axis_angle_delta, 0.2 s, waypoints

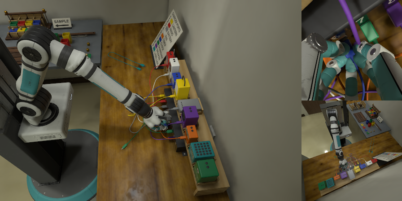R 654 -99 25, 56 3 -83, -83 -2 -56, 7, tips 0 -19 143, 14 -3 149, 6 6 145, -5 6 147, -12 -4 149. Base. Camera 509 -632 906, 9 62 -78, 99 -13 1

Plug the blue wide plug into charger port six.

position: 0.4 -0.1 0.2; rotation: -0.31 0.95 -0.02 1.2; gripper: 0.0; thumb: 0.0 0.0 0.0; index: -2.0 0.5 -1.1; middle: -0.6 -0.7 -0.6; ring: 0.8 -1.1 -0.8; little: 1.8 0.6 -1.1
base: 0.0 0.0 0.0
